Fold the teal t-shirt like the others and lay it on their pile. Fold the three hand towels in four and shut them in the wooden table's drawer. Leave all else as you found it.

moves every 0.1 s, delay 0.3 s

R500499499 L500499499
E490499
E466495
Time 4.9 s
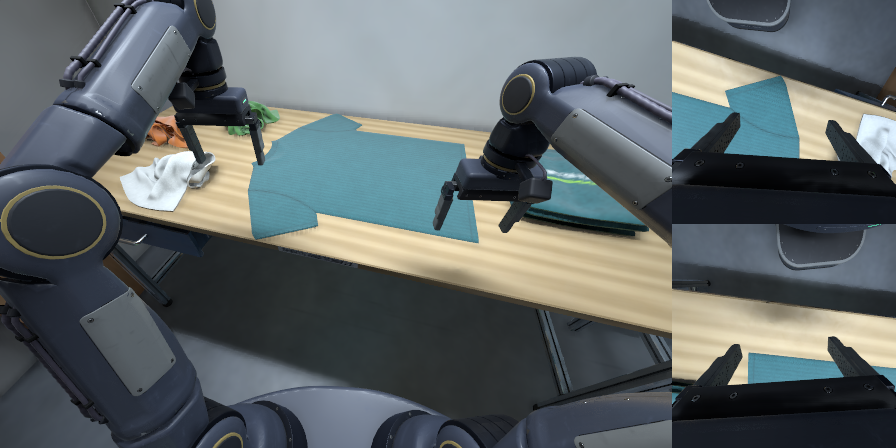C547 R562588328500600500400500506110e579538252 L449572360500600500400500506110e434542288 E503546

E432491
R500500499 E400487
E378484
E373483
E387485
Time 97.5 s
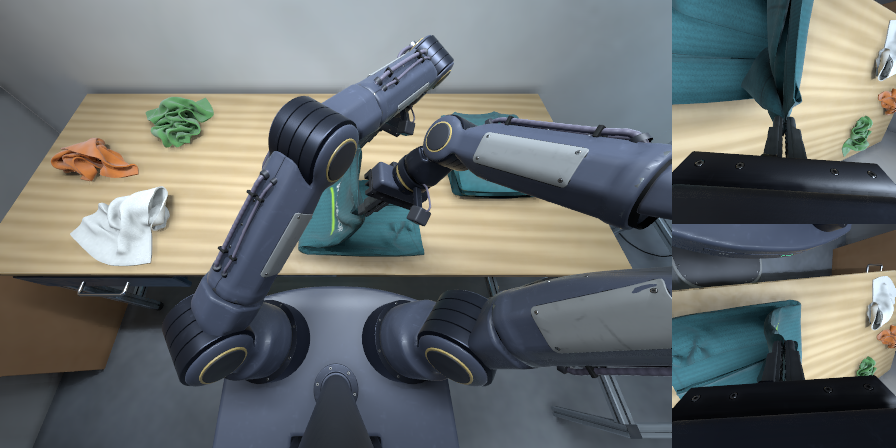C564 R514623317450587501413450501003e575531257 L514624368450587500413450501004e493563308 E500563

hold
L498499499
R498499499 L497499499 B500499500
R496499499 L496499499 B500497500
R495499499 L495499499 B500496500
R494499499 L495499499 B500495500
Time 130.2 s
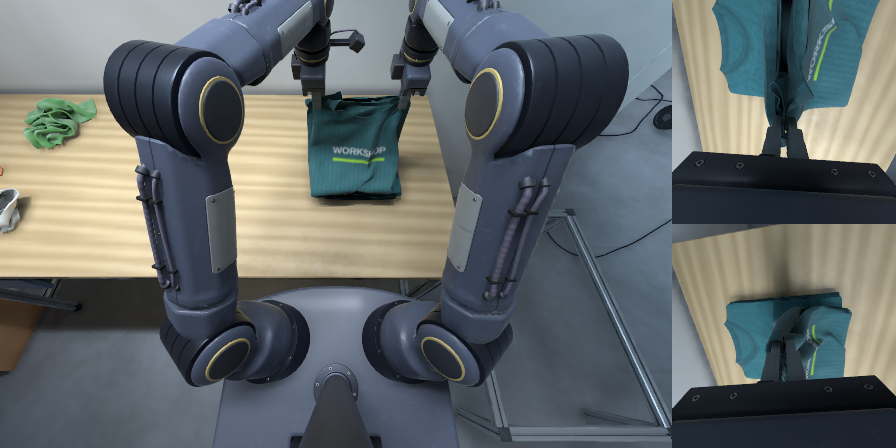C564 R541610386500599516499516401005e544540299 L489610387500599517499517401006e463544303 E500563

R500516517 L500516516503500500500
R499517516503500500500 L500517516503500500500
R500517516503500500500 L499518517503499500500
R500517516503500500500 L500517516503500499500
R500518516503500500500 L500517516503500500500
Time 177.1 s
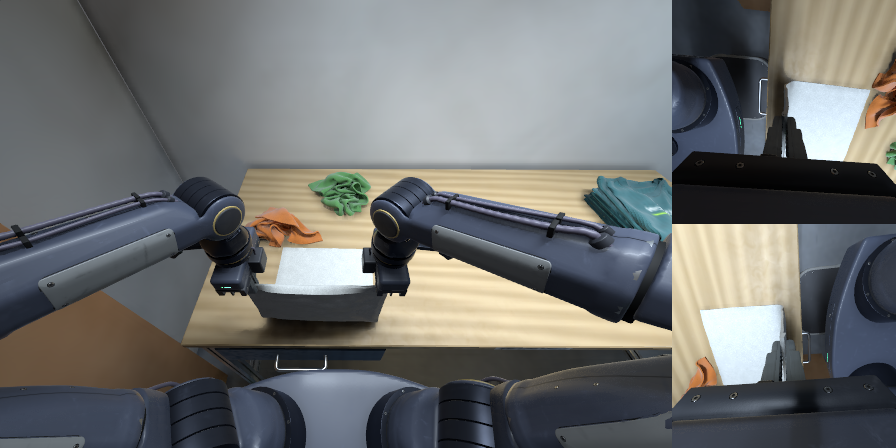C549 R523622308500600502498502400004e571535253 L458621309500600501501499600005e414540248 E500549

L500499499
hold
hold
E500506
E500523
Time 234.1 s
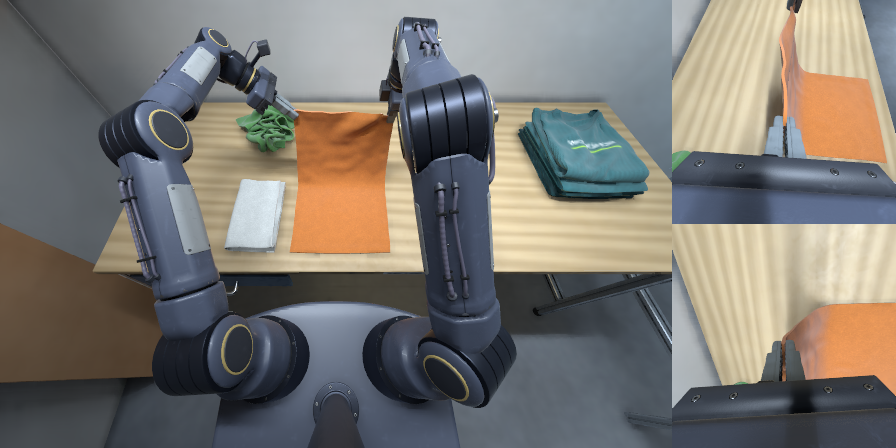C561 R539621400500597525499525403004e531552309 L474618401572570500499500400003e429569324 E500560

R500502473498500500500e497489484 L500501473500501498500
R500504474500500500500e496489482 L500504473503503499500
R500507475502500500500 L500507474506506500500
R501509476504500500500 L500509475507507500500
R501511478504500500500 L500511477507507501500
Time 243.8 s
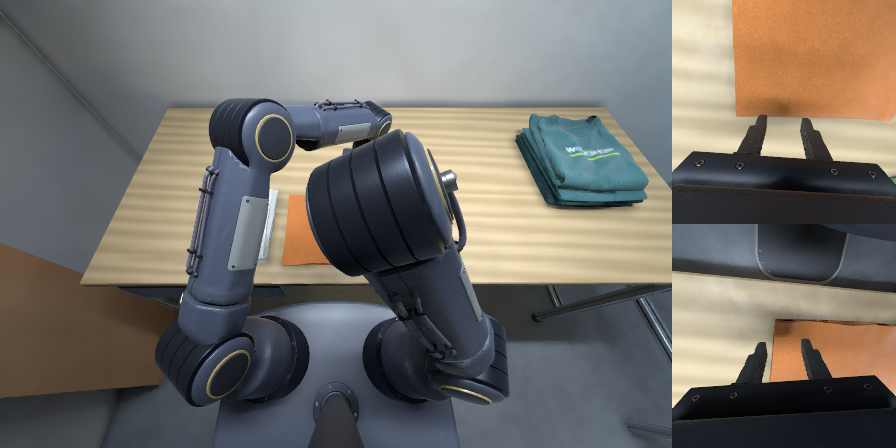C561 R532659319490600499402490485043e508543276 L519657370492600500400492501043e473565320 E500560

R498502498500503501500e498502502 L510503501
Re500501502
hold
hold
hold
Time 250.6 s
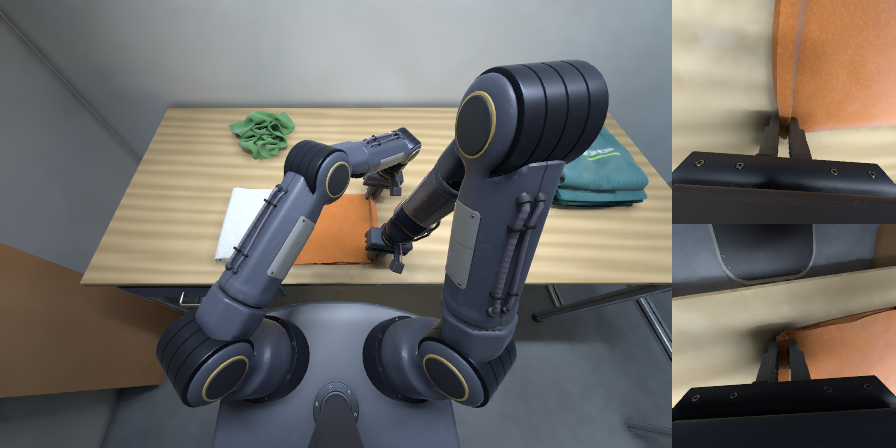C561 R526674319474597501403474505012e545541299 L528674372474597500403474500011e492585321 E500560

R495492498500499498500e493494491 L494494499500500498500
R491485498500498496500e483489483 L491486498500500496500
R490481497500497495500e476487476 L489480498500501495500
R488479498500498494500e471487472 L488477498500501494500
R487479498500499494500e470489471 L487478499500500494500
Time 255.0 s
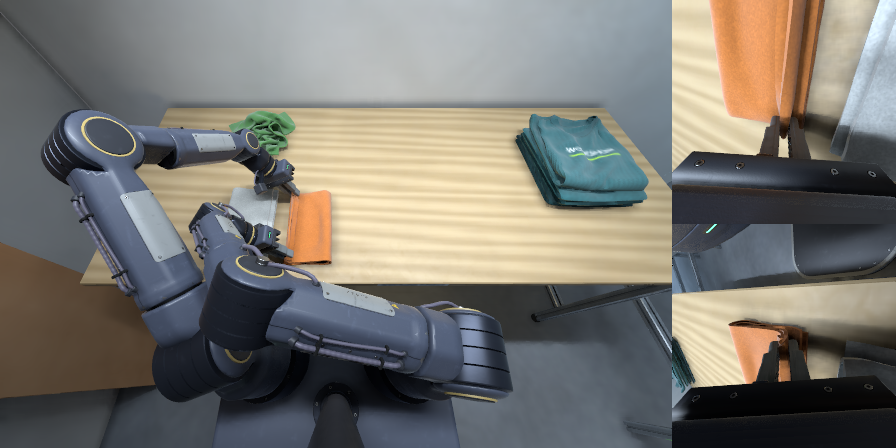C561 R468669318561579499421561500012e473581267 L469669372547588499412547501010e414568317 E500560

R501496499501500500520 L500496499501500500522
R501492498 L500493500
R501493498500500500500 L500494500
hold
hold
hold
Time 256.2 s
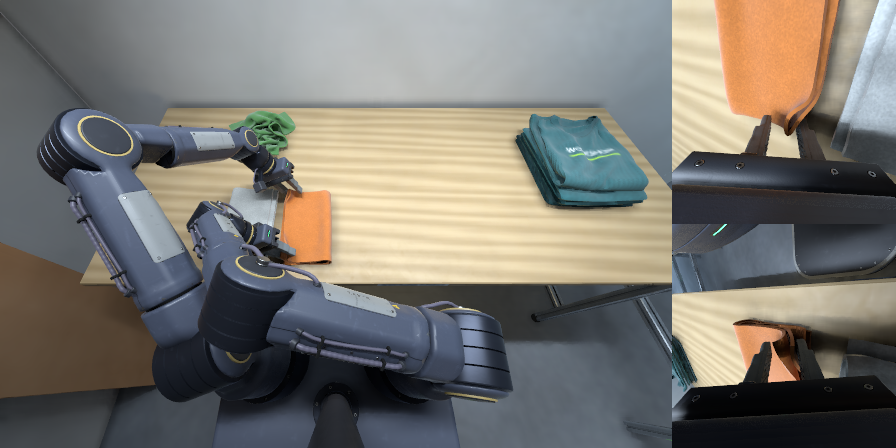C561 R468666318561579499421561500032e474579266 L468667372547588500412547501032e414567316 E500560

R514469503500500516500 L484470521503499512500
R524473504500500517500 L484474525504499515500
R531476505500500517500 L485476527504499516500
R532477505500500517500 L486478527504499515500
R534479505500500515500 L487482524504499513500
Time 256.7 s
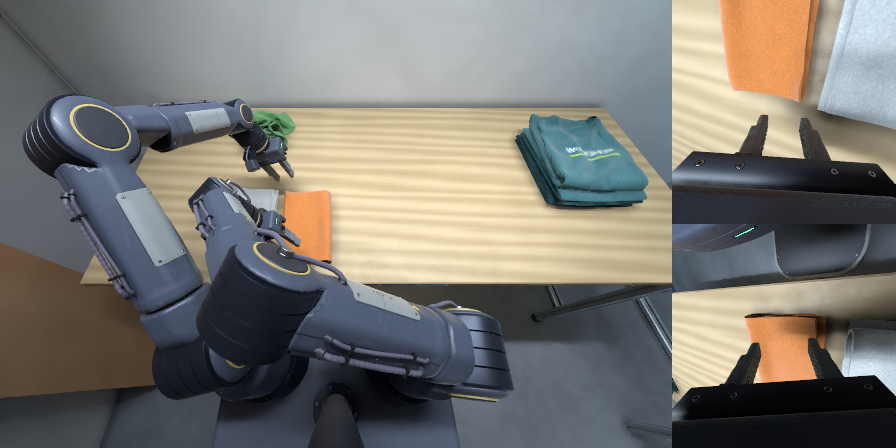C561 R470653319542591500409542501060e482564263 L461654380533594503406533501040e419560313 E500560

R537483504500500511500 L490486519504499511500
R541488503500500507500e533478501 L493492514503499507500
R543493502500500504500e527484500 L496497510502500503500
R544495501500500502500 L497499509
R545495501500500501500 L498499508502500501500
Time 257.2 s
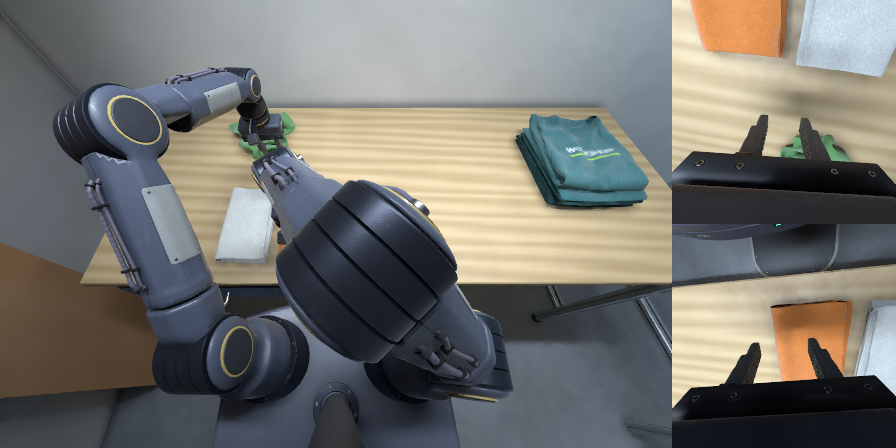C561 R488642322517599500401517501060e504542263 L454644393510599510400510501040e429558315 E500560

R546494502500500502500 L499499508502500502500
R546494502500500502500 L498499508502500502500
R545495501500501502500 L498499508
R544495501500500502500 L497499507502500501500
R546495501500500502500 L497499508502500502500
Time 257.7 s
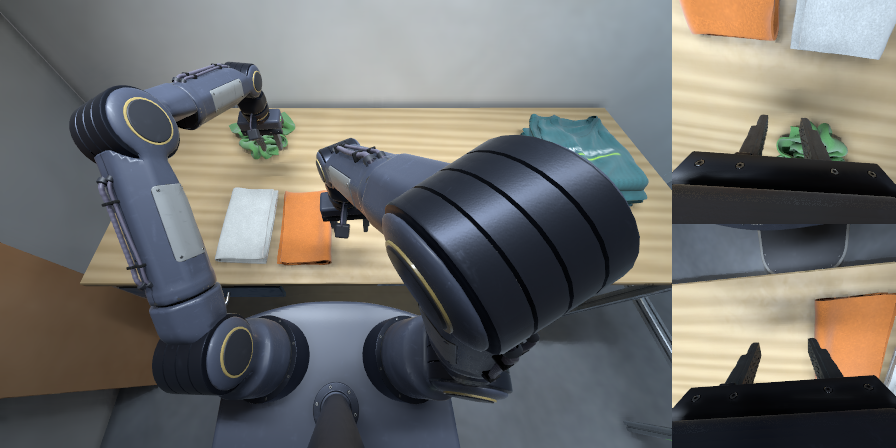C561 R512640323511599500401511500060e521534263 L452644398507599513400506501040e431560318 E500560

R546495502e528495499 L498499508502500502500
R546495502500500501500e527496499 L498499508
R545494501500500502500e529497499 L497499507502499501500
R545494501500500502500 L497499508502499501500
R545495501500500502500 L498500508502500502500
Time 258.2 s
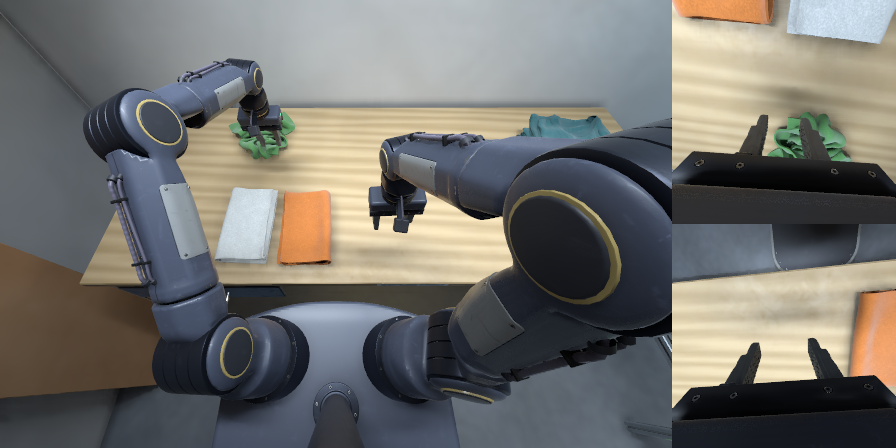C561 R536637324508600500400508501060e538529264 L451644403504599515400504501040e432562320 E500560

R544495502500500502500 L497500508
R545494502 L497499508502500501500
R545494502501500501500 L497499508502500501500
R543495501501500502500 L497499507502500502500
R535496500500500502500 L498499506
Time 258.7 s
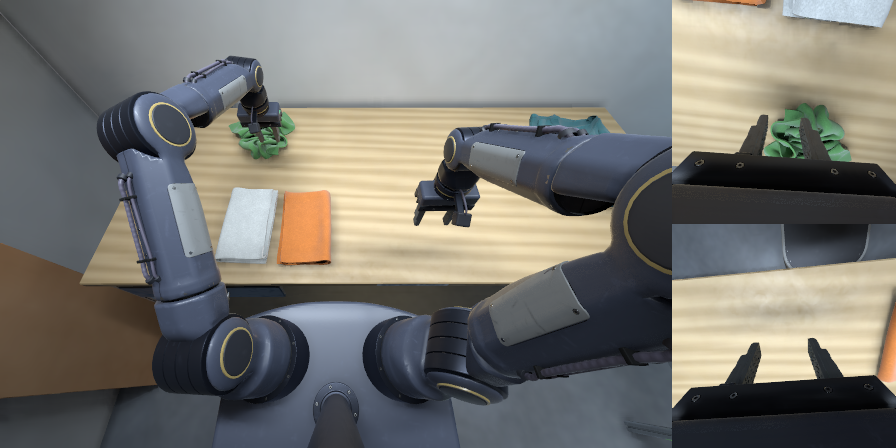C561 R560634325503600500400503501060e555529263 L449644407502598518400502501040e433565322 E500560

R524497500 L499499504
R512498500
hold
hold
hold
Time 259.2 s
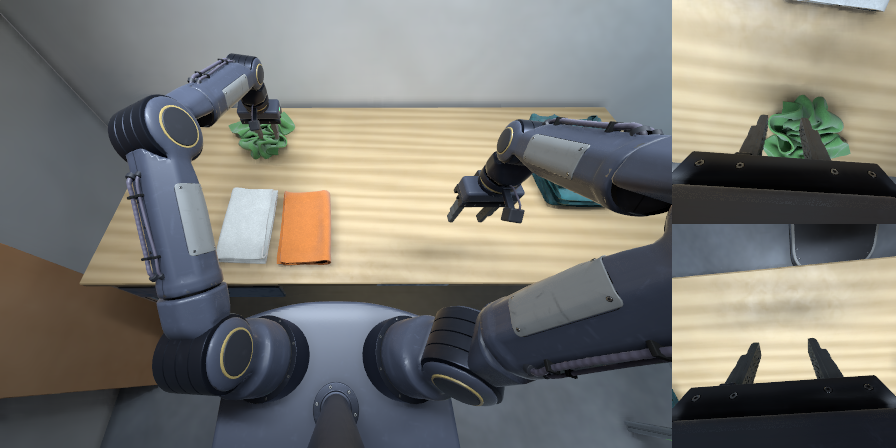C561 R578633326500600500400500500060e565530262 L448644411500598520400500501040e434567324 E500560

hold
hold
L499499499
hold
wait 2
L500503500502499501492
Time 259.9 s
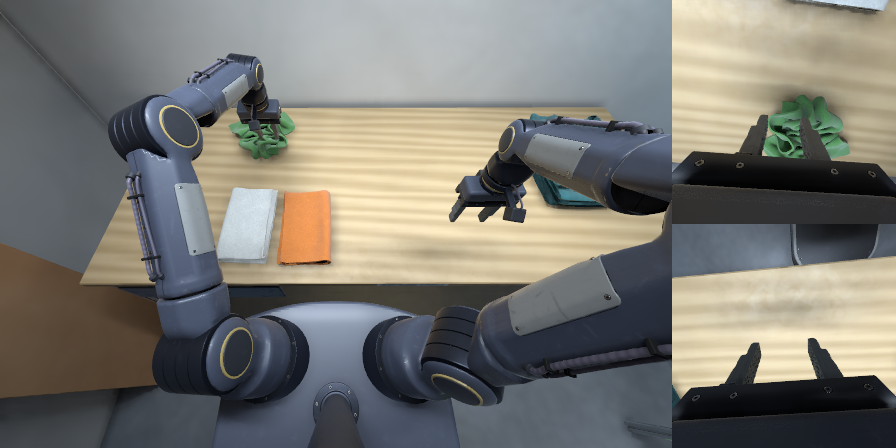C561 R578633326500600500400500500060e565530262 L448644411500598520400500501040e434567324 E500560

L500508502504499503500
L501514505506499505500
L501519506508498507500e507502503
R500499499 L501520507509498507500
L501520508509498507500
L501520508508497507500
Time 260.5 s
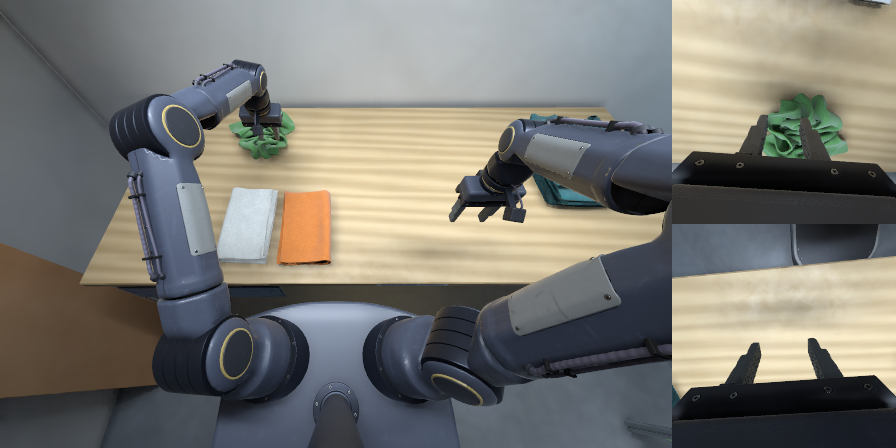C561 R578633326500600500400500500060e565530262 L448647412496597525400496499040e436567324 E500560

L500520507508497507500
L499519507506498505500
L498520508504499503500
L495520509
L495519508
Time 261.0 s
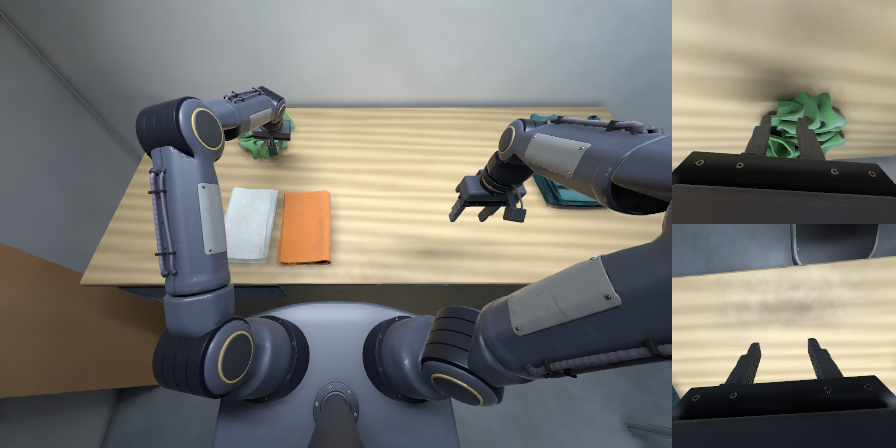C561 R578633326500600500400500500060e565530262 L448659417482590539402483493032e443569326 E500560

L496515506
L498510504
L498505502
hold
hold
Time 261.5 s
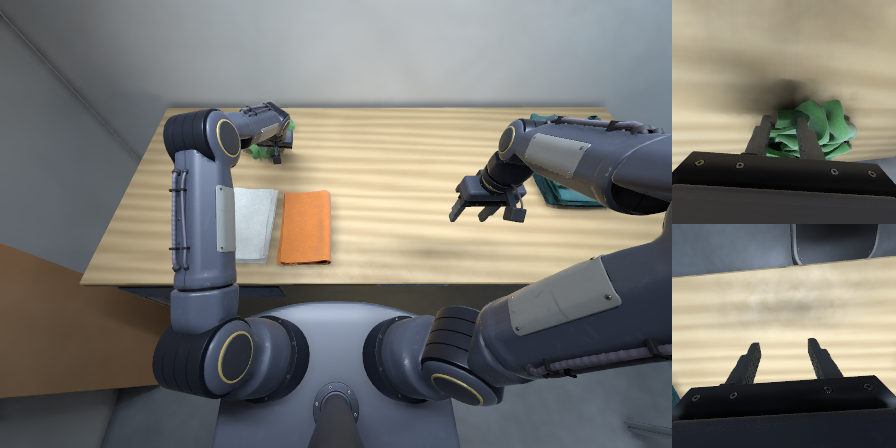C561 R578633326500600500400500500060e565530262 L446669421479588542402481491032e446577331 E500560

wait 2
L500501499
L500502499
L500503499
L499502499
L499502499
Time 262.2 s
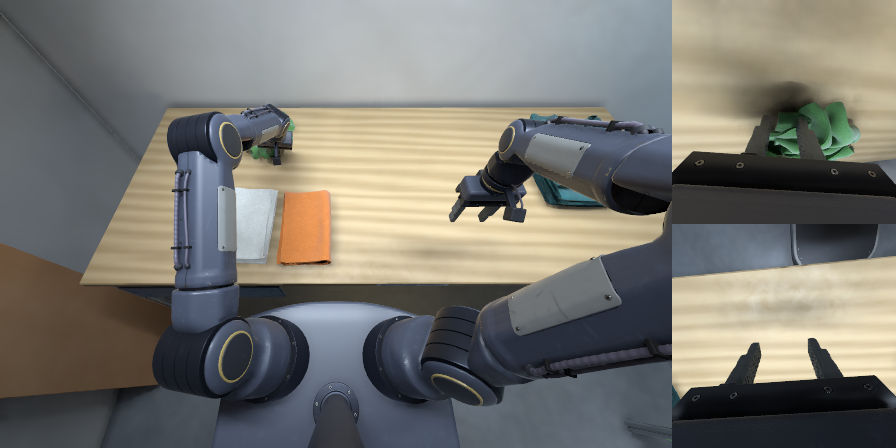C561 R578633326500600500400500500060e565530262 L446671422479588542402481491032e446578331 E500560

L500503499
L500503499
L500502499
L500503499
L500503499500500500494
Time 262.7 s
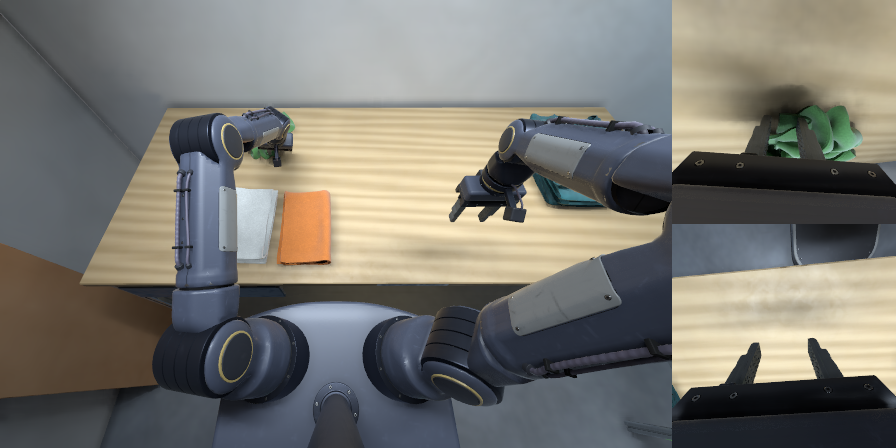C561 R578633326500600500400500500060e565530262 L446673422479588542402481491032e446579332 E500560

hold
hold
hold
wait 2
L498503499499500501493
L496502499499499502500
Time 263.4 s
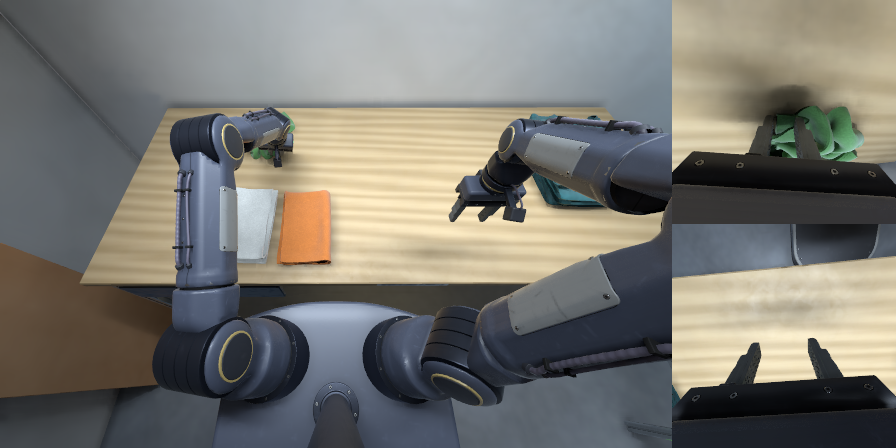C561 R578633326500600500400500500060e564530263 L446673422480588542402482492026e446580332 E500560

L495502499500499503494
L494502499500499503500
L494502499500498503493
L493501499500498503493
L495501499500499503495
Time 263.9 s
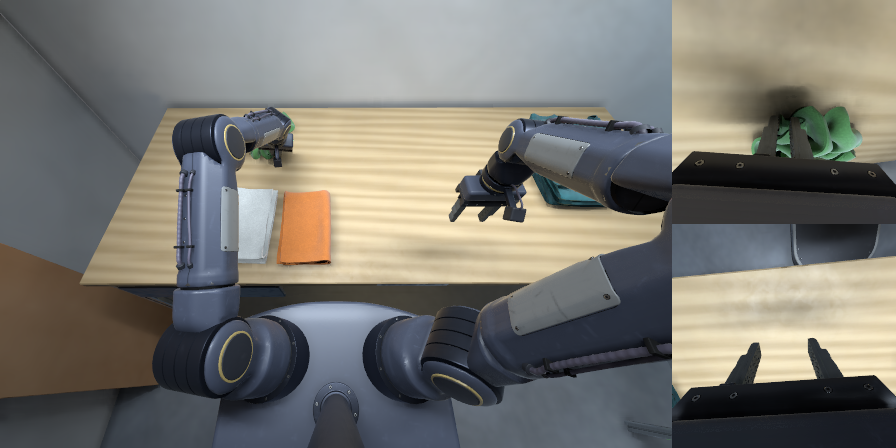C561 R578633326500600500400500500060e564530263 L445673422478588541402480491014e447580332 E500560

L495501499500499503500
L496501499500499503500
L496501499
hold
L497502499
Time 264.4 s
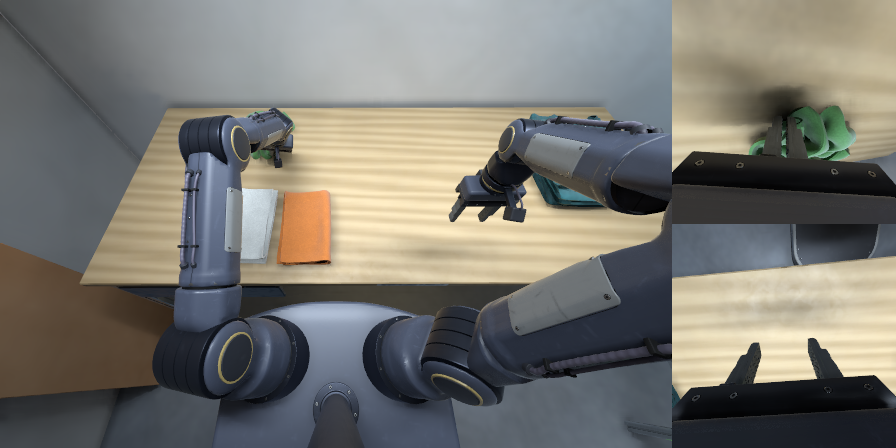C561 R578633326500600500400500500060e564530263 L444673422473587541404475489003e449580332 E500560

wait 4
L499495498500500499500
L501487497500500498500
L504474496500501496500
R500498498 L506465495500503496500
R501497498 L505460495500505496500
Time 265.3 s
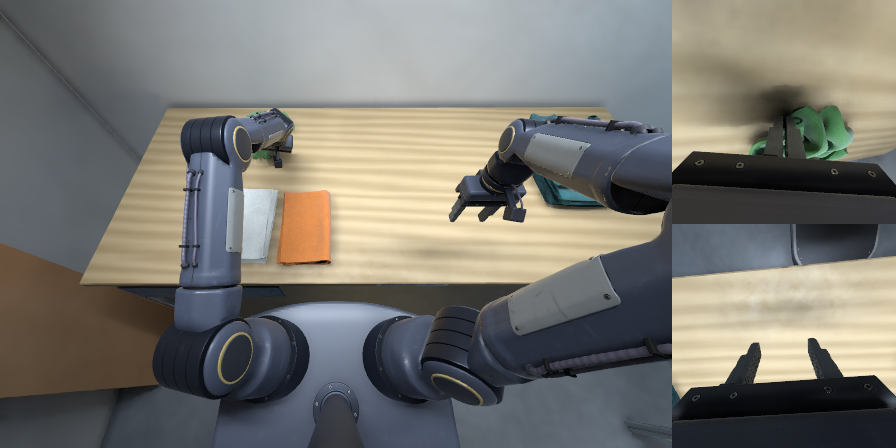C561 R578633326500600500400500500060e564530262 L443673422472587541404474489003e449580332 E500560

R502496498e499499499 L506461494500508497500
R503494497e502500497 L504461495501511499500
R503492496e505500494 L504461495502513500500
R504492496e508501493 L504461494502514501500
R504492497500501500500 L504461493502514501500
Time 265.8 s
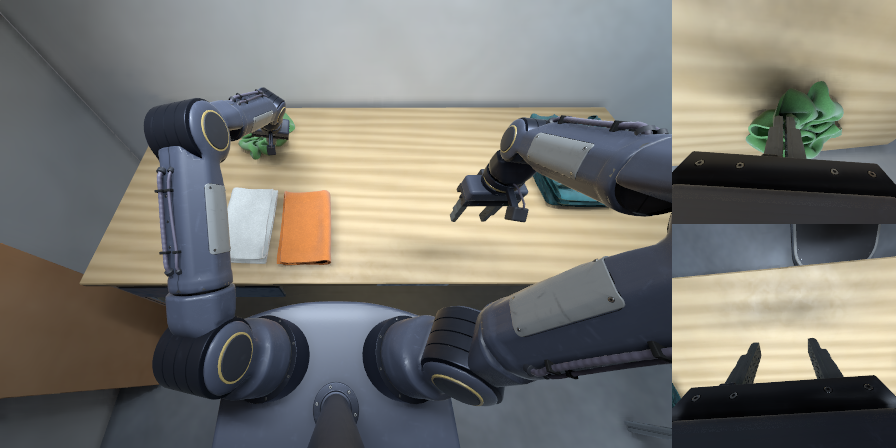C561 R579632326500600500400500501060e565530262 L446656420480588543402480496003e443568326 E500560

R504491497 L504462494502514500500
R504491496 L504462494502514500500
R504492495 L504461493502514501500
R505492495 L504461493502514501500
R504491496 L503462494503512503500
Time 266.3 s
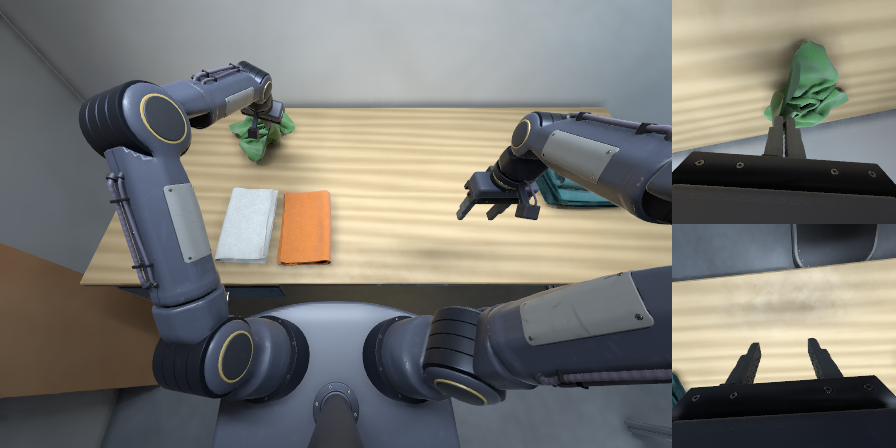C561 R581628325500600500400500501060e570531257 L448635417491586550404479520003e435557316 E500560

R504491497e522509490 L503461494504511506500
R504491496e516507492 L504461493504511508500
R504491496 L503461493504511508500
R504491496 L503461494504510508500
R504491496 L502461494504510508500
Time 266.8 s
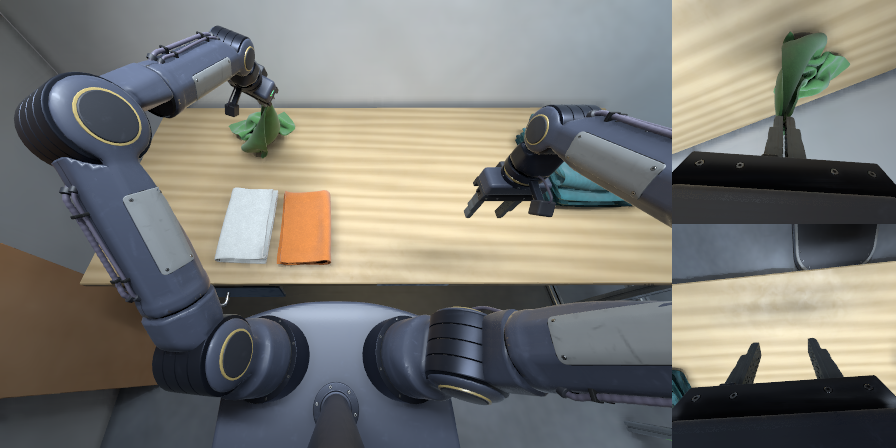C561 R583624324500600500400500501060e583535251 L450616414500584554412474539003e430550307 E500560

R504490496 L503461494504510508500
R504490497 L503460494505511507500
R504491497 L503461494504510507500
R503491497 L503461494504510508500
R503493497 L503469495504508506500
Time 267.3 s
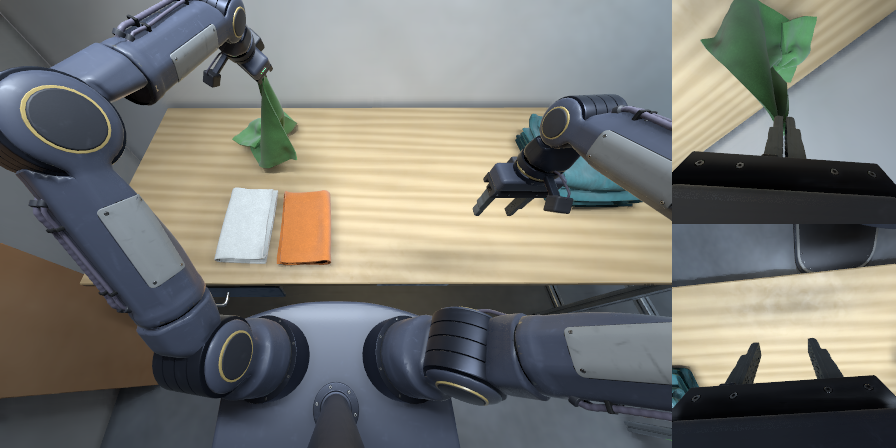C561 R585619322500600500400500502060e590539247 L451596411499579561426459553003e429544300 E500560

R502495497 L501479496503505504500
L500490498501503502500
L500496499
hold
hold
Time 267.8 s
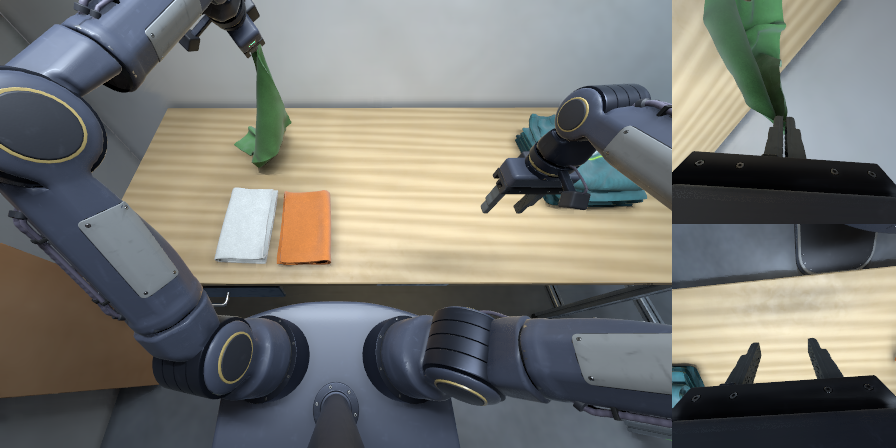C561 R588615321500600500400500501060e593540245 L453577409500575567442446561003e429542296 E500560

hold
hold
hold
hold
hold
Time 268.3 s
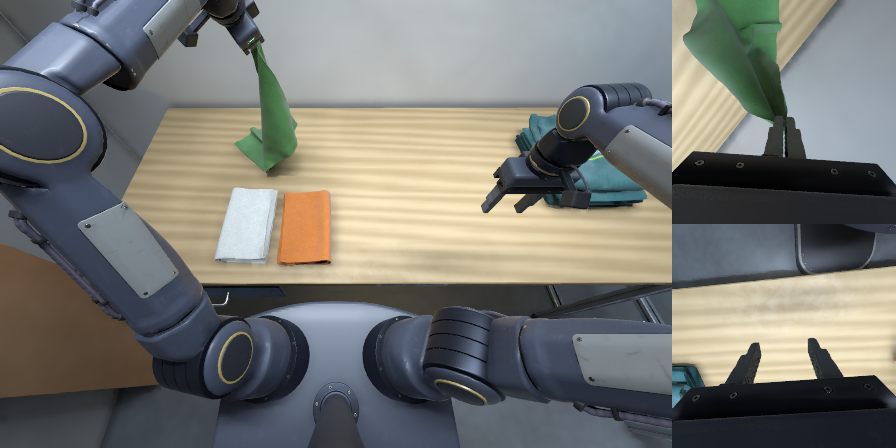C561 R588615321500600500400500501060e593540245 L453576409500575567443445561003e429542296 E500560

hold
B499494500
B498483500
R502500498 B496469500
B494456500
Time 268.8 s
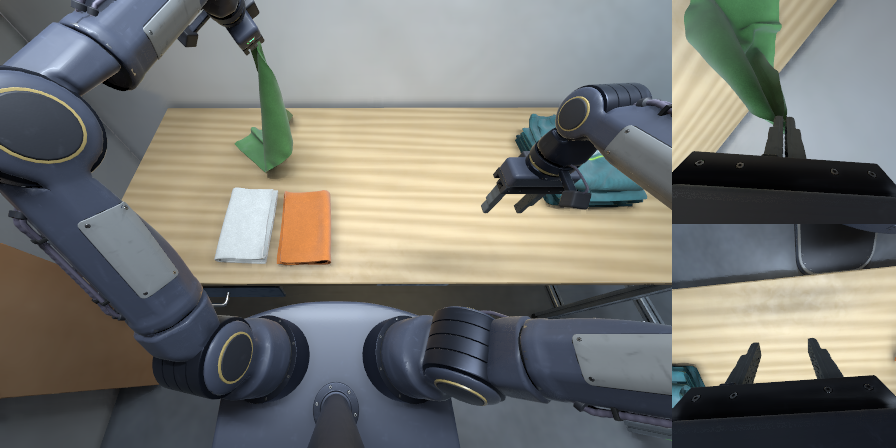C561 R588615321500600500400500501060e593540245 L453576409500575567443445561003e429542296 E500560

B493446500
B493442501
B493441501
B493443500
B493449500
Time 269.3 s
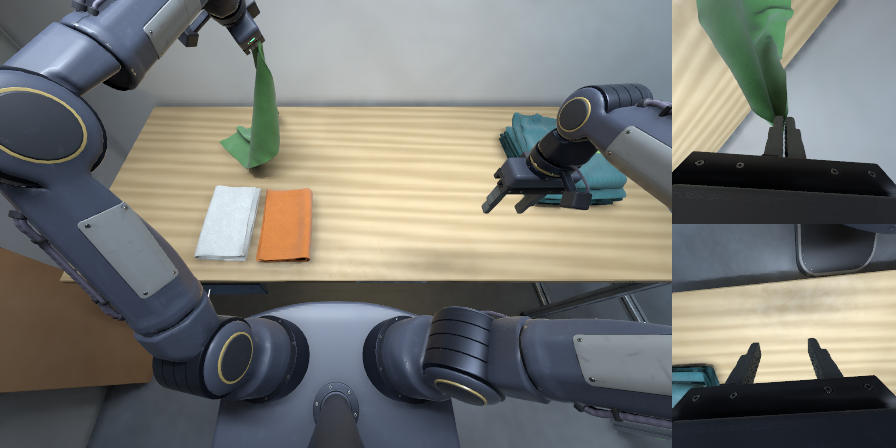C561 R588615321500600500400500501060e593541244 L454576409500575567443445561003e429541296 E500560

B494460500
B496472500
B498487500
hold
hold
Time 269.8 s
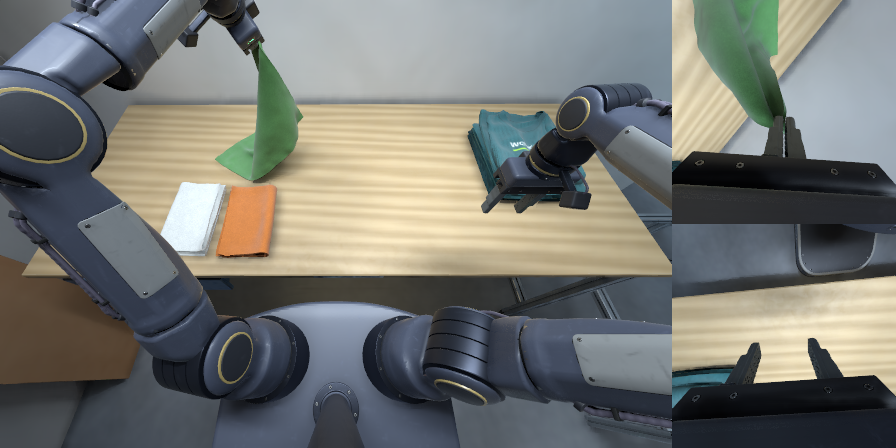C561 R587615321500600500400500501060e592540245 L453576409500575567443445561003e428542296 E500560

L500499498
hold
hold
hold
hold
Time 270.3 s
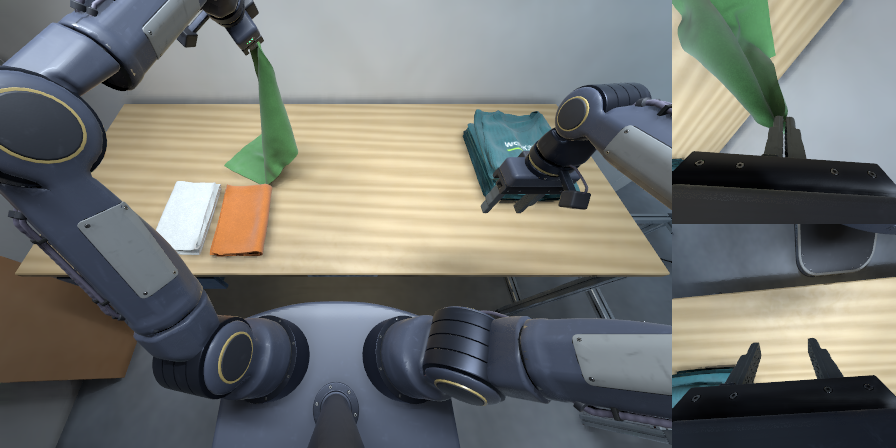C561 R588615321500600500400500501060e593540245 L453576409500575567443446561003e429542296 E500560

L501495495500501501500
L502489491499503502500
L503482485499505504500
L504477481498507505500
L505476480497507506500
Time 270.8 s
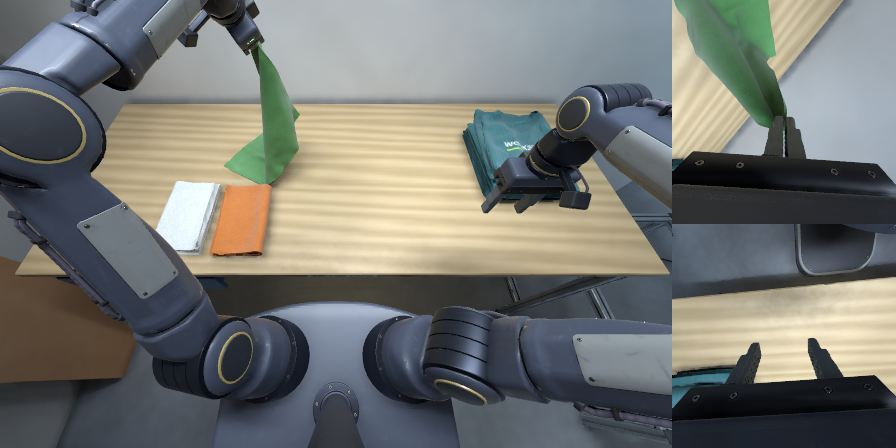C561 R588615321500600500400500501060e593540244 L454575408500575567444445562003e429541295 E500560

L506475480498507506500
L506476480498507506500
L505475480498507505500
L505475480498508505500
L505475479497508506500
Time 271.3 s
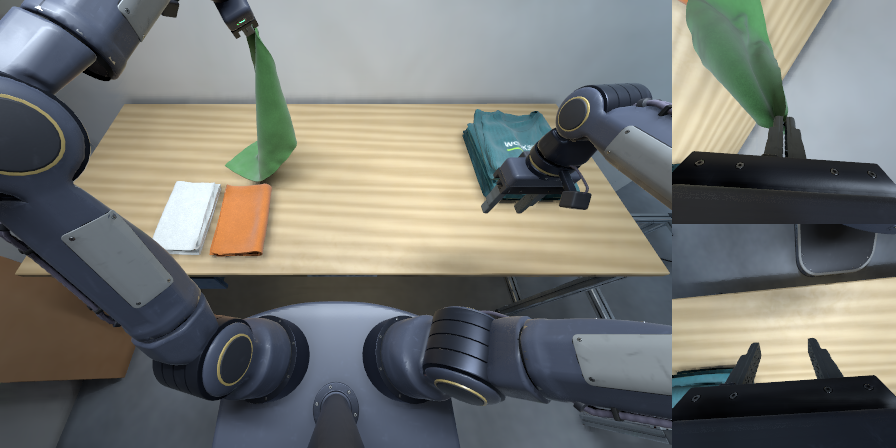C561 R588615321500600500400500501060e593540245 L456564399501577564456443569003e429539291 E500560

L505476479497507506500
L504476478498507506500
L504478477498507505500
L504480475497506504500
L504484473496506504500
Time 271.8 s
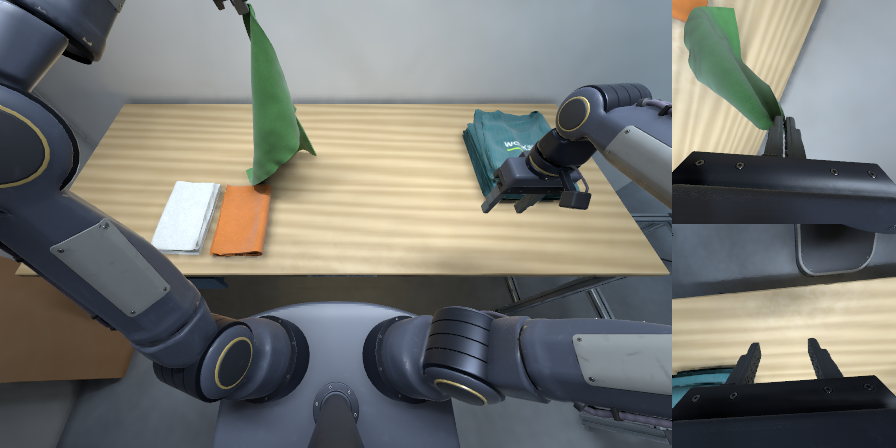C561 R588615321500600500400500501060e593540245 L459551389501580560473442577003e431537288 E500560

L504485471495506504500
L504486471495506504500
L504486470495506504500
L504487470495506504500
L504487471495506504500
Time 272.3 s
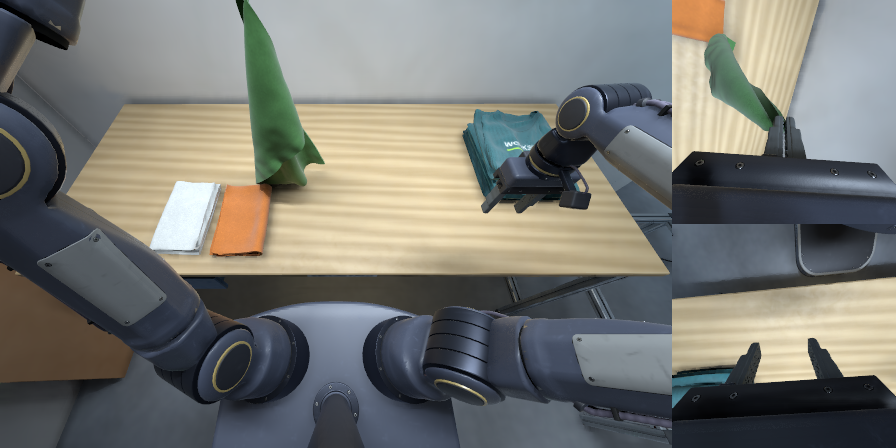C561 R588615321500600500400500501060e593540245 L461542377501583556486445582003e432535284 E500560

L503489476496505503500
L501493484498503502500
L500496491
L499499496499500500500
hold
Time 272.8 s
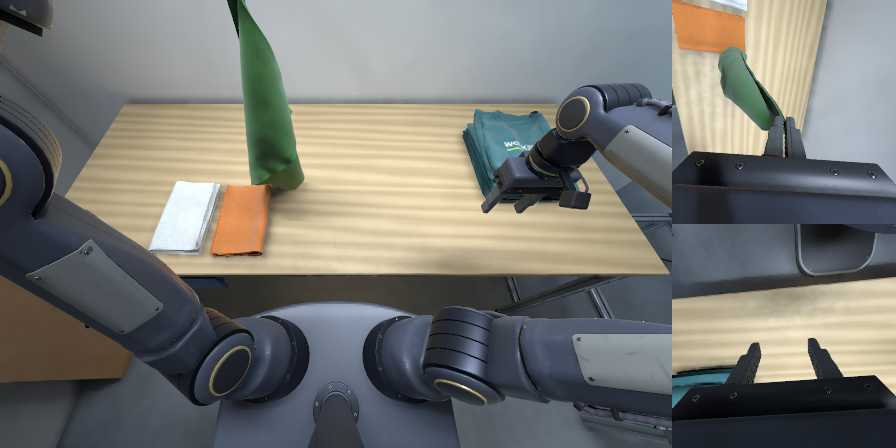C561 R588615321500600500400500501060e593540245 L464535361501588548500452588003e434534281 E500560

hold
L499499499
E502494
E510475
E519452
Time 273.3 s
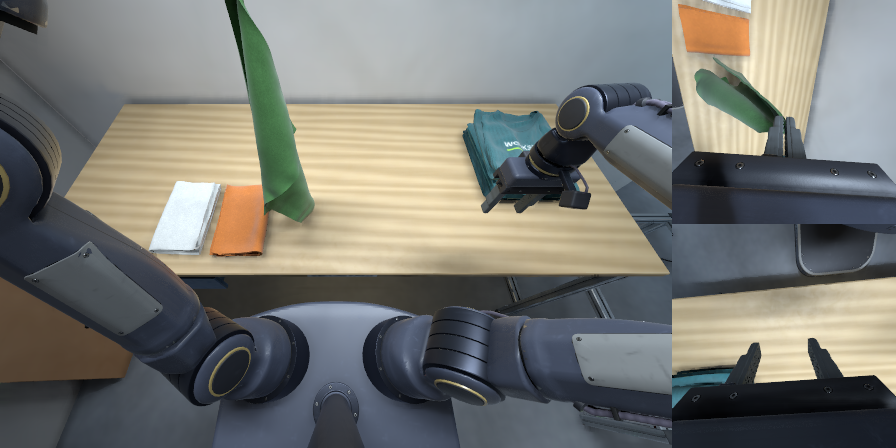C561 R588615321500600500400500501060e593540245 L464534359500588547501453588003e434534281 E500560

E523441
E519452
hold
hold
hold
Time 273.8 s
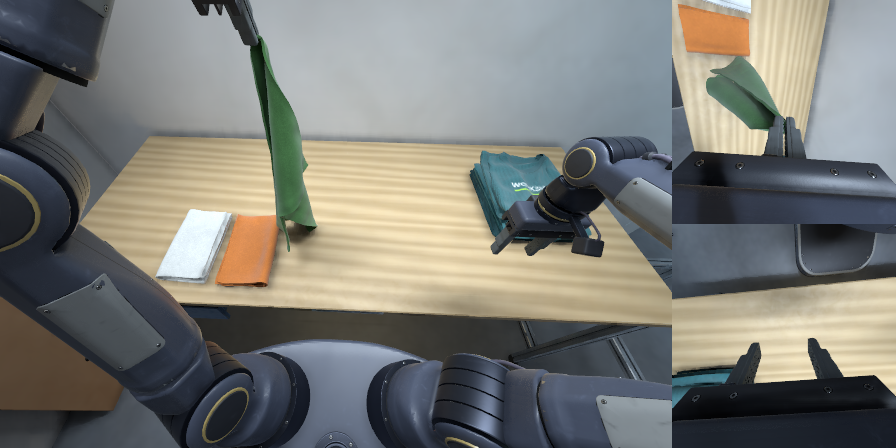C552 R593618314500600500400500508060e593543237 L471537359503588547506453588003e437537283 E503552

hold
hold
hold
hold
hold
